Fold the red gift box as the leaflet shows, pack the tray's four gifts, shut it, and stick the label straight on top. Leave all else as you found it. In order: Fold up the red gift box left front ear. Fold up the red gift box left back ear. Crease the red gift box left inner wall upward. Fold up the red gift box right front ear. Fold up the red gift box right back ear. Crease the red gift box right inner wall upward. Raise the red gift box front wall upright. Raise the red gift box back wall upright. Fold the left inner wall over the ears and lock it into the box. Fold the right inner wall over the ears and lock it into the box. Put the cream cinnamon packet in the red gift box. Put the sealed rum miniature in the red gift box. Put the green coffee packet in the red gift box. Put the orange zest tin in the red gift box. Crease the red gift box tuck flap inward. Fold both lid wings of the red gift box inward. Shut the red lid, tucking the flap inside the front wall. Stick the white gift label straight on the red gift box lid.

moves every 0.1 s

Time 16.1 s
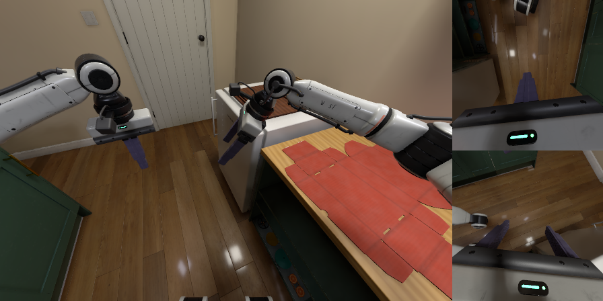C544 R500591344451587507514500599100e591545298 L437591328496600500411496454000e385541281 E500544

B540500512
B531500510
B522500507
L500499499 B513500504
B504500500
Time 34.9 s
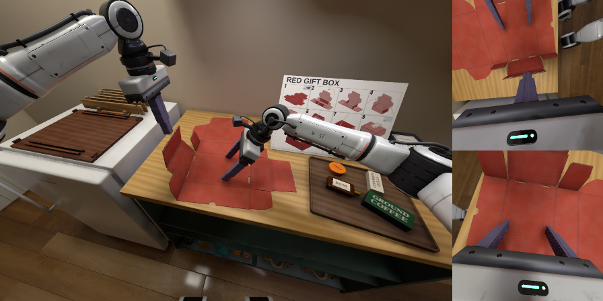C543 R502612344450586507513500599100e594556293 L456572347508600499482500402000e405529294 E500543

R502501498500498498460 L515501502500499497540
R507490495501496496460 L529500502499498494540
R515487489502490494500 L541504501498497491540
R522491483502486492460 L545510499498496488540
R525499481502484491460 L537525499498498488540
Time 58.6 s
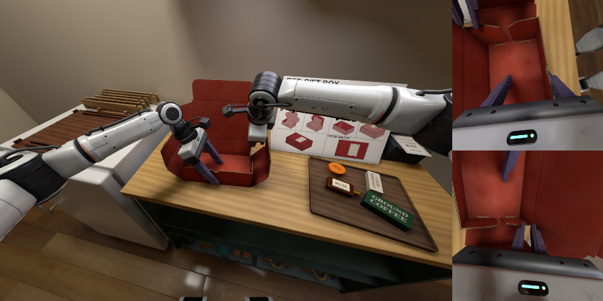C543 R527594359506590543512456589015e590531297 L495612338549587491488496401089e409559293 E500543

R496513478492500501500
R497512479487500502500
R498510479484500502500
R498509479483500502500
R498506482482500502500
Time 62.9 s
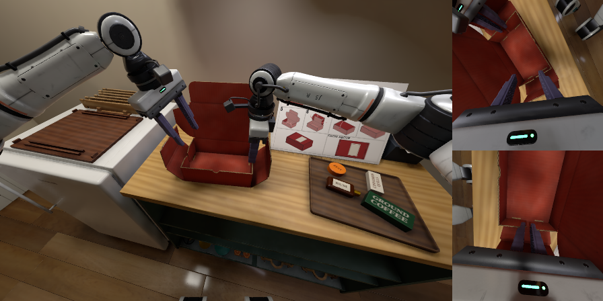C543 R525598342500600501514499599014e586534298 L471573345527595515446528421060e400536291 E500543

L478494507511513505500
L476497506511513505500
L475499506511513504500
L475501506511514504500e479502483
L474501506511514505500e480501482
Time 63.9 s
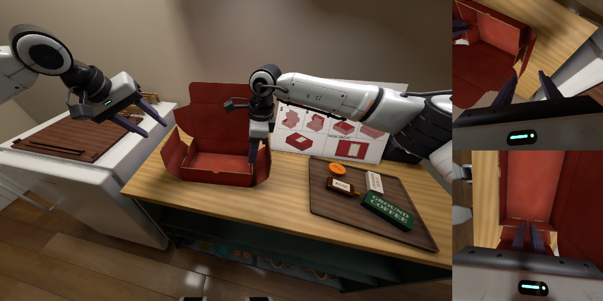C543 R525599342500600501514499599014e586535298 L444572351527587542412540475060e379539272 E500543

L479508505511514505500
L483513505511513504500
L487518505511513504500
L489523505511514504500
L495527503509511503500
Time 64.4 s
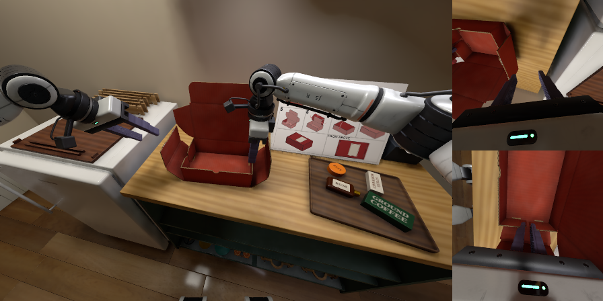C543 R525599342500600501514499599014e586535298 L436581353533579552406534507060e372544259 E500543

L502529501505506500500
L515526499501503494500
L530520498499501488500
L541514496499500486500
L546510495498500486500e504508507
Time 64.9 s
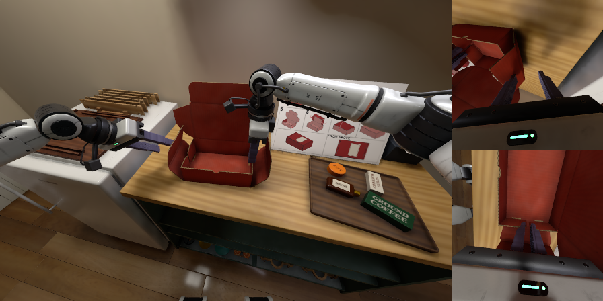C543 R525599342500600501514499599014e586535298 L450592352547571552414550511060e371549257 E500543

L544509495498500489500
L540509496499500495500
L534510497500500500500
L529510497500500503500
L522513497500501508500
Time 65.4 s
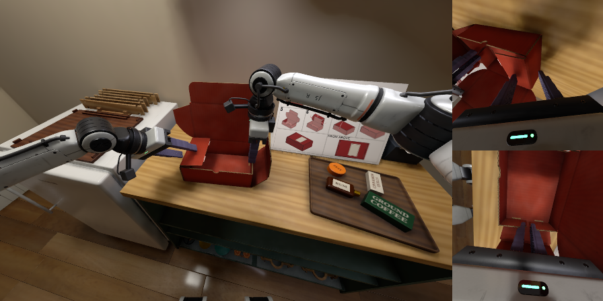C543 R525599342500600501514499599014e586535298 L468596349551568552417554510060e377554265 E500543

L514516499501501514500
L505518501502500517500
L500517501502500518500
L495516501502500519500
L492515502502500519500
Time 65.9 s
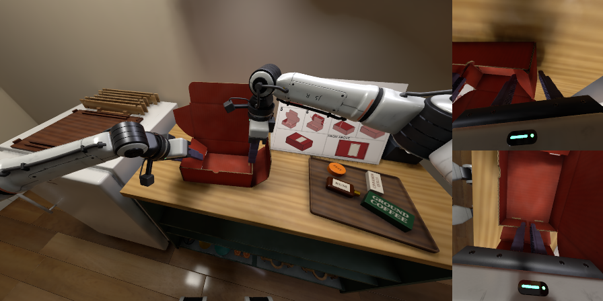C543 R525599342500600501514499599014e586535298 L471604349529579555404527512060e385556276 E500543

L490512502501500518500e515495517
L489508502502500518500
L492505502502500515500
hold
hold
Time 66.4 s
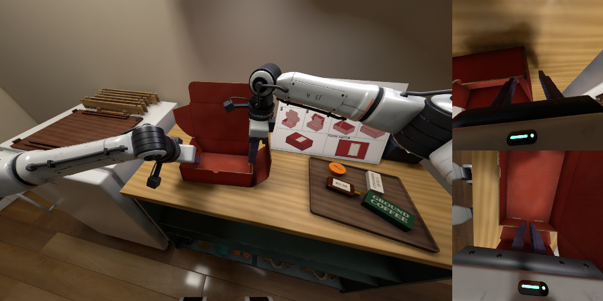C543 R525598342500600501514499599014e586534298 L467607349507582557401500513061e392554283 E500543

hold
L499502501499500500460
L499502501500500500460
L499501501500499501460
hold
hold
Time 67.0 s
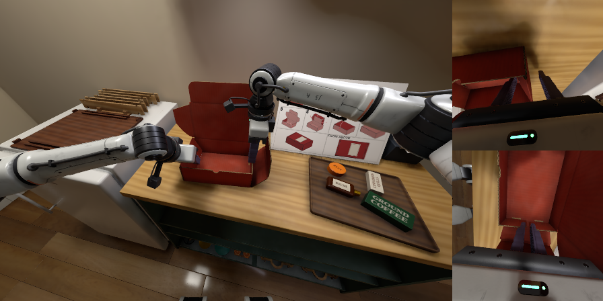C543 R525598342500600501514499599014e586534298 L467607349507582557401500512061e392554283 E500543

L499502501500500500500
hold
L497501502500500501460
hold
hold
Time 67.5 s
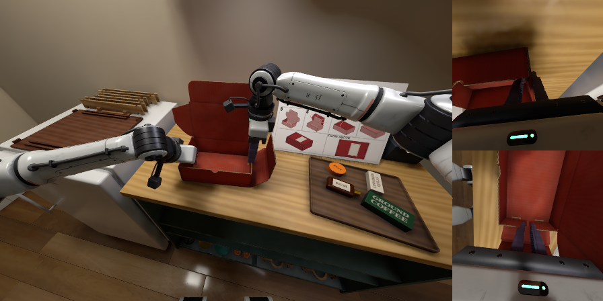C543 R524598342499600501514499599015e586534298 L467608349508582557401500513023e392554283 E500543

hold
hold
R502508500
R501500501499499499500
R499490501 L502500501500500499500
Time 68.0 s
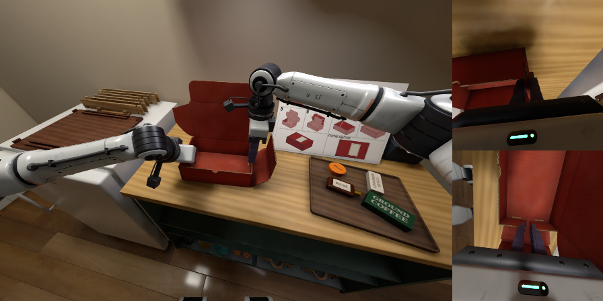C544 R525598342500600500514500599015e585534298 L466608349507582557401499513010e392554283 E500543

R498481502500499500500
R498477502
R498487501500499500500
R499496501
hold
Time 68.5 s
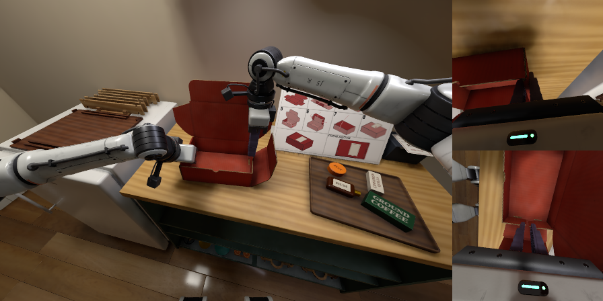C544 R524591342500600500512500599016e584531298 L467608349507582557401500512009e392554283 E500543

hold
hold
hold
R500500499
L500499499
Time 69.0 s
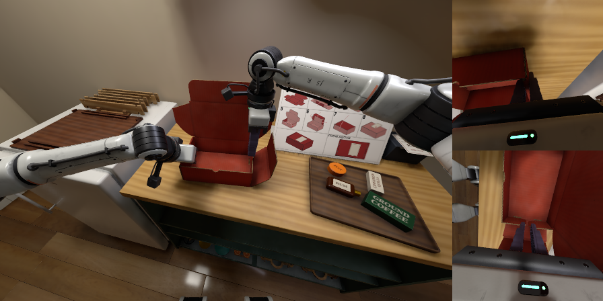C544 R523591342500600500512500599016e584531298 L467608349507582557401500513009e392554283 E500543

hold
L500499500500500500496
hold
L500500500
hold
hold
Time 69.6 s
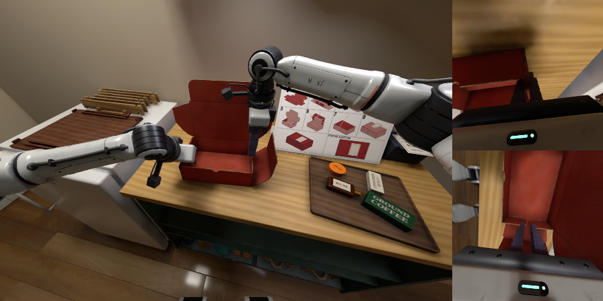C544 R524590342500600500512500599016e584531298 L466608349507582557401499513008e392554283 E500543

hold
hold
R490499503502496501484
R479498506504491503500
R470497508505488505500
R467497510506486506500
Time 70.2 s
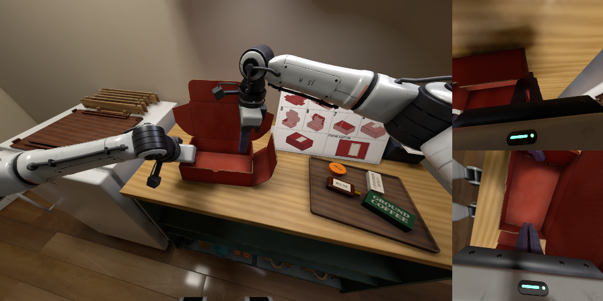C544 R514589345494600505498495600000e580531299 L466608349507582557401499512008e392554283 E500543

R465497511507485506500
R465497510507485506500
R465496510507485505500
R465496510507485505500
R465497510507485506500
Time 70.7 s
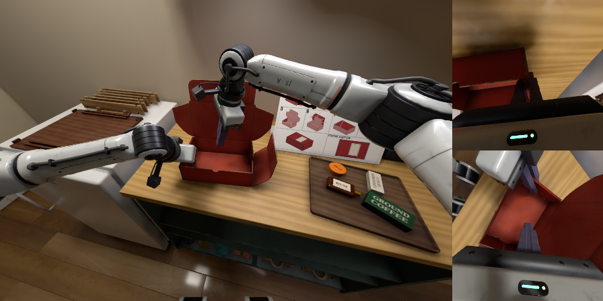C544 R494588351481597514471481594000e571532301 L466608349507582557401499512008e392554283 E500543

R465499510507485507500
R464500509507485506500
R464502509506485506500
R464503508506485506500
R466506508507486506500
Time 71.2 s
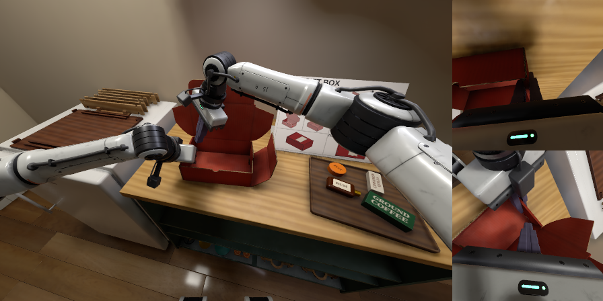C544 R475589356466592518449466579000e560535301 L466608349507582557401499512008e392554283 E500543

R472510506506489505500
R480514504504492504500
R489514503502495502500 L500501500
R496511501 L500503500
R500511500 L502502499
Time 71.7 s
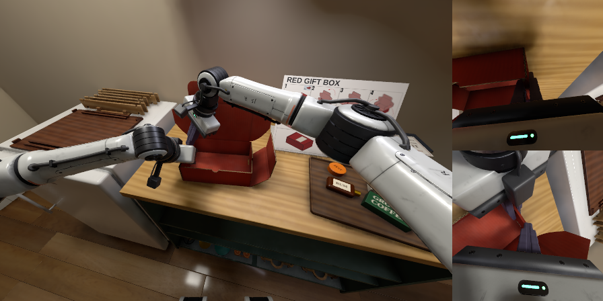C544 R467594357460590519442459571000e555540301 L466609349507582557401500512008e392554283 E500543

R501513500 L502501499
hold
R502513501
hold
hold
R503517500 L501501499500501499510
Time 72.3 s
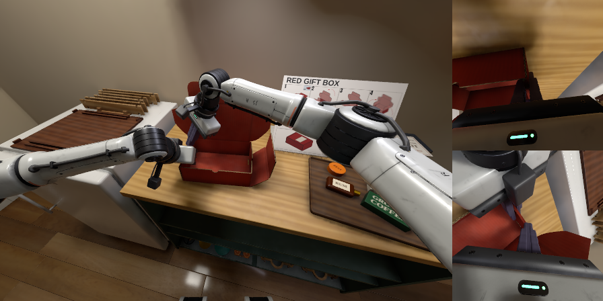C543 R467594358459589519443458571000e556541302 L466609350506582557401499512008e392555283 E500543

R505521500 L501501499500501499505
R507524500 L500502500500500500500
R509528500 L497503501
R509530500 L497503502
R510531500 L497503502
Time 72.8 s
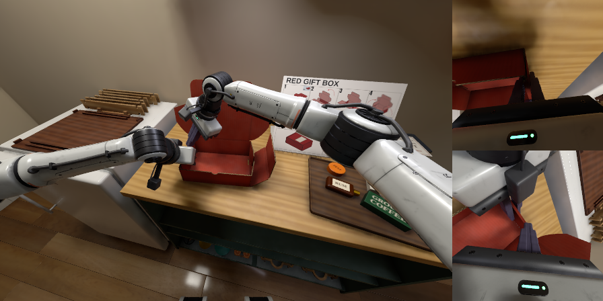C543 R467594358456587520445455570000e558542302 L466609350507582557401500512014e391555283 E500543

hold
hold
R509531500 L499502502
hold
hold
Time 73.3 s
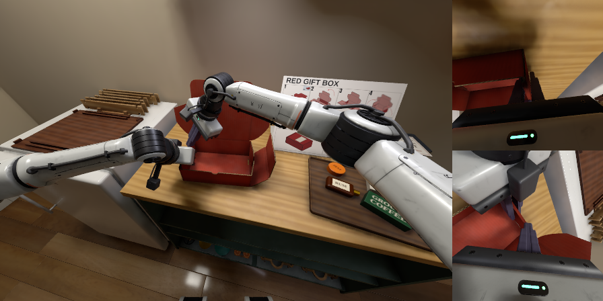C543 R467595358455587520445455570000e559543302 L465609350507582557401500512014e391555283 E500543

hold
hold
R509531500
hold
hold
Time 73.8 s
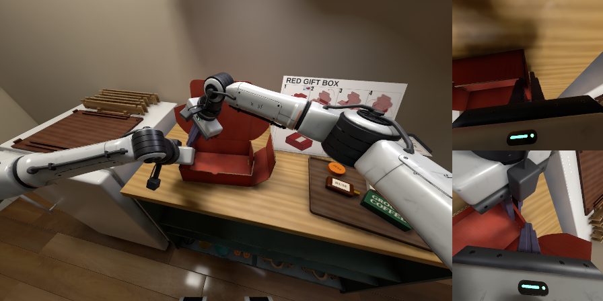C543 R467595358455587520445455570000e559543302 L465609350507582557401500512014e391555283 E500543

R509531500
hold
hold
hold
hold
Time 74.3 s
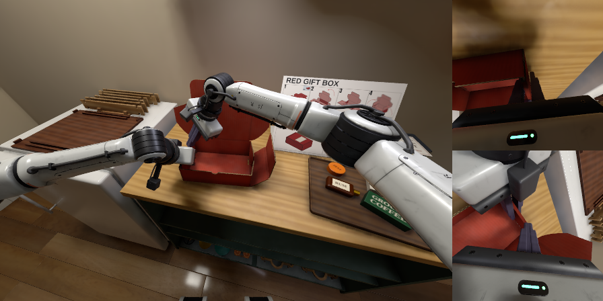C543 R467595358455587520445455570000e559543302 L465609350507582557401500512014e391555283 E500543

hold
hold
hold
hold
hold
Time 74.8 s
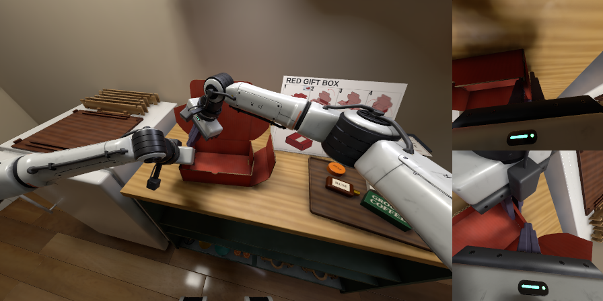C543 R467595358455587520445455570000e559543302 L465609350507582557401500512014e391555283 E500543

hold
hold
hold
hold
hold
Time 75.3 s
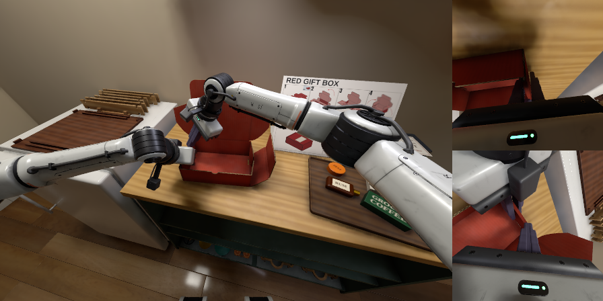C543 R467595358455587520445455570000e559543302 L465609350507582557401500512014e391555283 E500543

hold
R509530500 L499503502
R509531500
hold
L499504502
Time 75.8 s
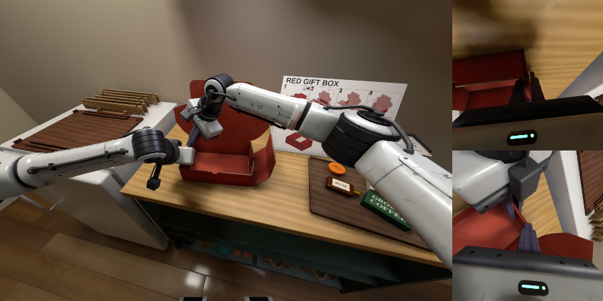C543 R467595358455587520445455570000e559543302 L465609350507582557401500512014e391555283 E500543

hold
L499505502
hold
hold
hold
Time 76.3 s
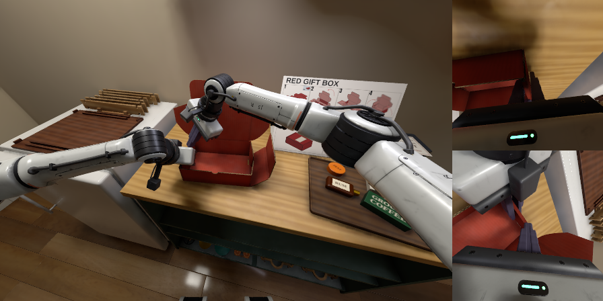C543 R467595358455587520445455570000e559543302 L465610350507582557401500512014e391555283 E500543

R505518500498501493540 L501501501499501500493
R503506500498501493540 L503498501
R502494500498501495540 L503497501
R504487497499500496540
R513478495503498497528 L502498500
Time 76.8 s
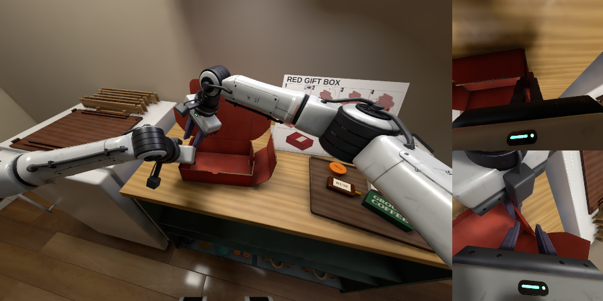C544 R468591357460589519443459571049e557539301 L466608349507582557401500513009e392554282 E500544

R527483490505496495500 L501499500
R539485488507495494500
R544484484508494494500
R546483483509494494500
R547483482509494493500
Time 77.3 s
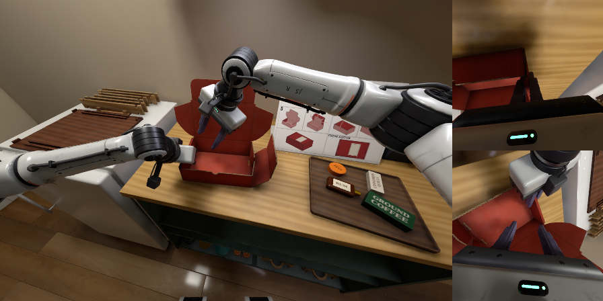C544 R488582350466590529433456559060e579533299 L466608349507582557401500513009e392554283 E500543

R547483483508493493500
R546483483508493493500
R547484484508493493500
R548485486508494493500
R550490489508494493500
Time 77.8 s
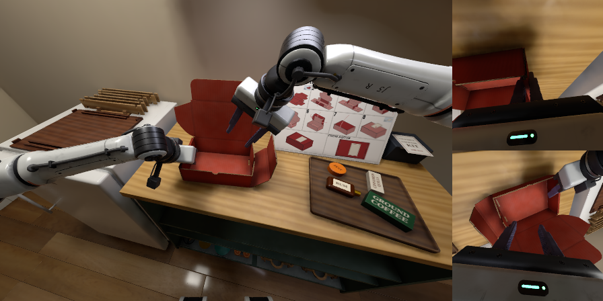C544 R514573341473588540421456542060e602528289 L466608349507582557401500513009e392554283 E500543

R552494493509493493500e541498470
R553498495509493493500
R552500497508494493500
R552503498508494493500
R550507498509493493500
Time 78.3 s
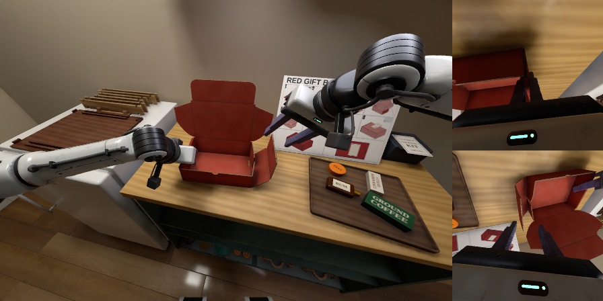C544 R543572338478583552411461525060e623530270 L466609349507582557401500513009e392554282 E500543

R540521500509493493500
R528535501508494494500
R511537502506497498500
R496532502503499503500
R477523503502500508500
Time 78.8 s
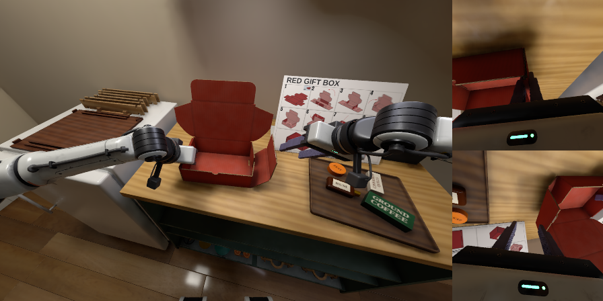C544 R554587338478576560407464512060e632539257 L466609349507582557401500513009e392554283 E500543

R462515504502500513500e492509514
R456511505502500515500e489510518
R456509505501500513500e489511520
R459509505500500508500
R462509504
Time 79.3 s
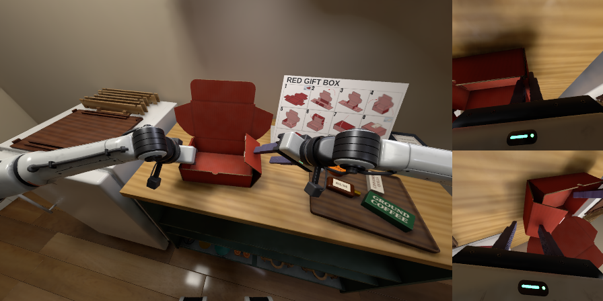C544 R532593341462568563418444511060e625544267 L466609349507582557401500513009e392554283 E500543

R468509503500500498500
R474511503499499495500
R482513502499499490500
R492516501498500484500
R499516500498500482500
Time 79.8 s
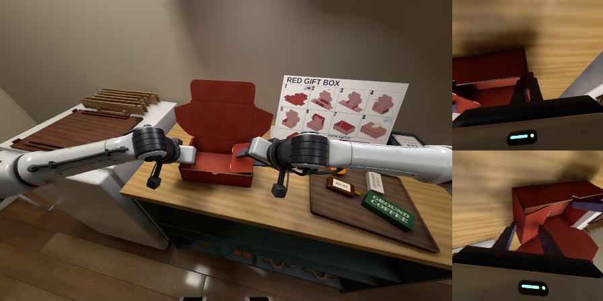C544 R520600342472574561410457511060e611547283 L466609349507582557401500513009e392554283 E500543

R502517500498500482500
R506515499498500482500
R509513499497500481500
R511510499497500481500
R510506499498500483500
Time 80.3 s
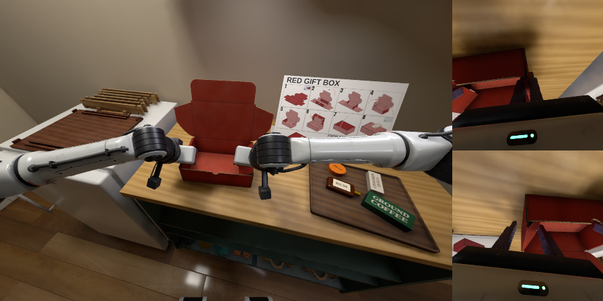C544 R523607342499582558401491512060e597544292 L466609349507582557401500513009e392554283 E500543

R506503499499500489500
hold
hold
hold
R501501500499500500460 L500500500500499500517
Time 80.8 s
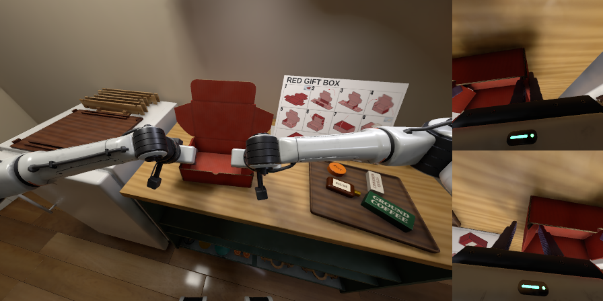C544 R524607342507582557401500512060e594542294 L467609349507582557401500513009e392554283 E500543

R501501500500500500460
R501501500500500500460
hold
R503500501500501499464 L496500501
hold
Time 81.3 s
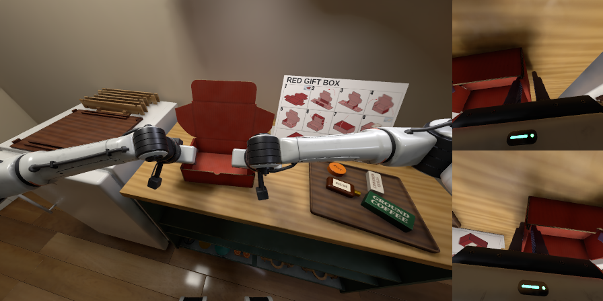C544 R525608342507582557401500512014e594543294 L466609349507582557401500512026e392555283 E500543

L500497500
L500481500
L500463500
L500455500e498477504
L500458500
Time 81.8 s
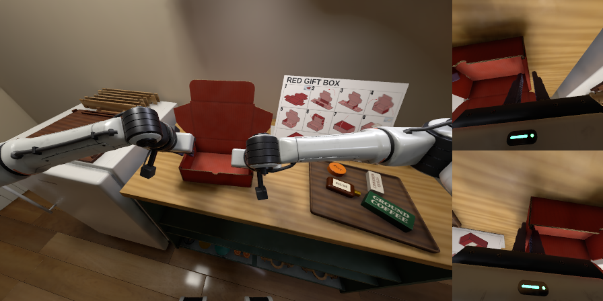C544 R525608342507582557401500513009e594542294 L466598349507582557401500512026e392548284 E500543

L500475500500500500500
L501492500
R500500500500500500496
hold
hold
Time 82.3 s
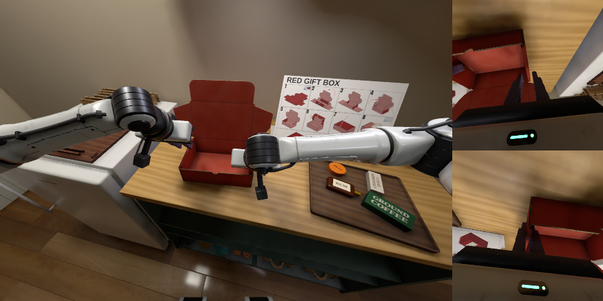C544 R525608342508582557401501513009e593542294 L467588349507582557401500512026e392545285 E500543

hold
hold
hold
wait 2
R499499500
hold
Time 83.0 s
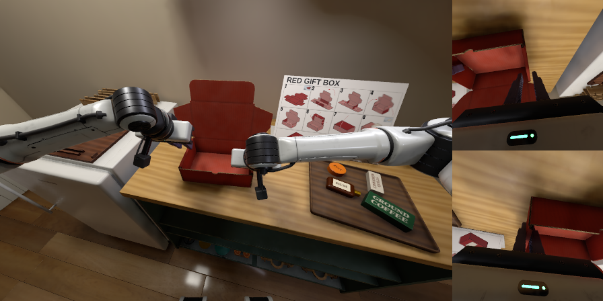C544 R525608342508582557401501513008e593542294 L467589349507582557401500512026e392545285 E500543

R500499500
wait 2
L515499501496501497474
L531499501492502494500
L543498502490502493500
L549498502488502492500
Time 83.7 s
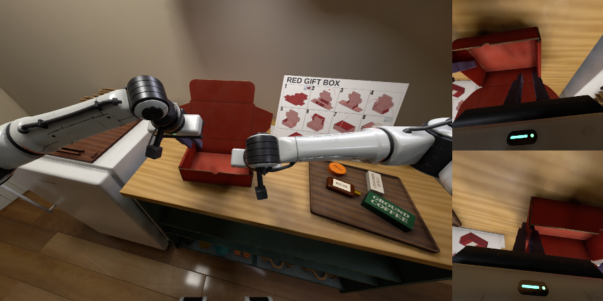C544 R525608342508582557401501513008e593542294 L478588350514587548401508514020e400545290 E500543

L553497502487503490500e537498520
L553498502488503490500e537500517
L552498502488503490500e539502515
L552500501487503490500e539503512
L552503500488502490500e540503510
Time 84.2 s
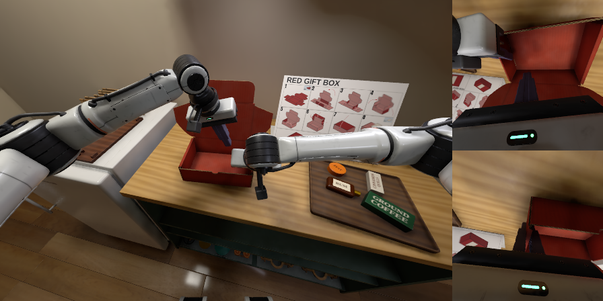C544 R525608342508582557401501513008e593542294 L507588350532592524405529514000e422546299 E500543

L550506500488502490500
L539511500491502492500
L526515500494501495500
R500501500 L514515500
R500502500 L505512500500500499500
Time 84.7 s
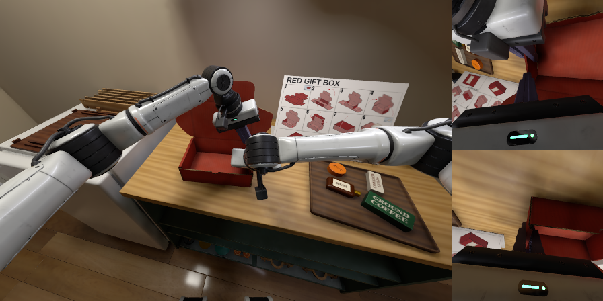C544 R525608342508582557401501513008e593542294 L526594350543590508410542511000e438550301 E500543

R500503500 L499511501
R500503500 L498513500
L498513500
hold
hold
R500503500500500500510 L496517500
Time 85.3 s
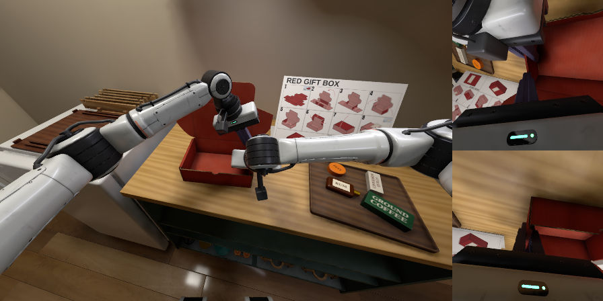C543 R525608342507582557401500513008e594543295 L526594351545589509411544512000e437551301 E500543

R501504500500500500505 L494521500
L492525501
R503505500 L491528501
L491529501
R503502502 L490531501
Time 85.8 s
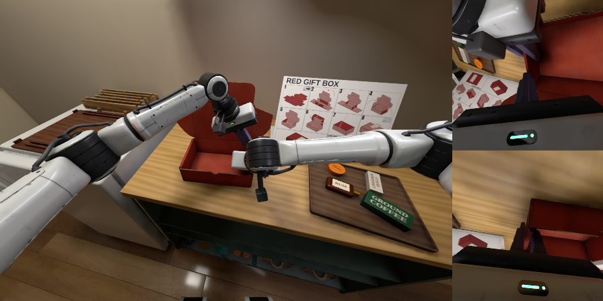C543 R525609342507582557401500512015e594544295 L526595351547587510412546512000e435553301 E500543

R505503501
L490532501
R504504501
hold
hold
hold
L490533501
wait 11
R503505502 L491533501
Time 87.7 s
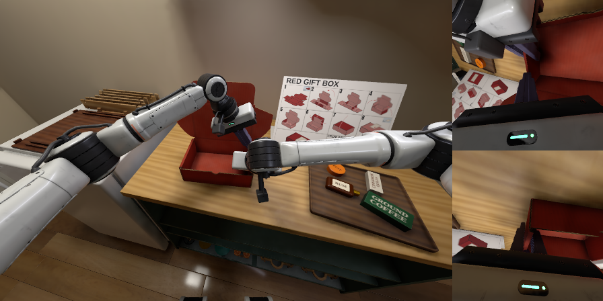C543 R525609342506581558401499512015e595544295 L526595351549587510413548512000e435553301 E500543

L493533501
R503506502
L493534501
R503506502
hold
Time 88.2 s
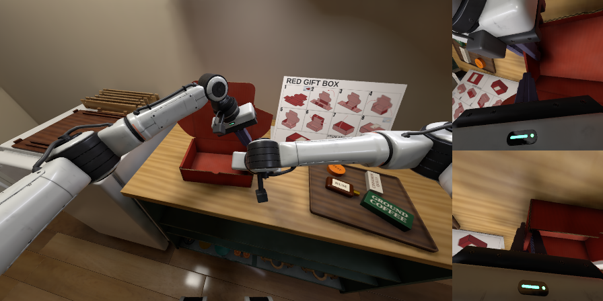C543 R525610342506581558401499512014e594544295 L526595351548587510413547512000e435553302 E500543

hold
hold
hold
hold
hold
R502505502
